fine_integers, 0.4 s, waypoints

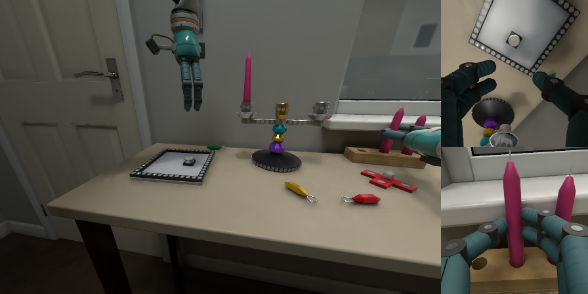R 680 -388 98, 100 -9 -4, -9 -100 0, 12, tips 0 -15 145, 12 14 147, -12 14 146. L 570 161 174, 0 0 -100, 87 50 0, 41, tips 0 29 146, 12 -28 146, -12 -28 147. Base. Head 10 20. Camera 189 16 202, 93 16 -34, 17 -98 0
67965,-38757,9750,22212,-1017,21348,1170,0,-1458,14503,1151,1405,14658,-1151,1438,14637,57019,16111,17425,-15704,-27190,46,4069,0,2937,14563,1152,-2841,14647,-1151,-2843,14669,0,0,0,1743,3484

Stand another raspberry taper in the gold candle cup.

67763,-36345,15690,22353,-879,21304,0,0,613,13481,1151,-223,13974,-1152,-179,13961,57015,16114,17424,-15705,-27190,45,4089,0,2986,14561,1152,-2896,14647,-1151,-2853,14659,1,2,0,1738,3484
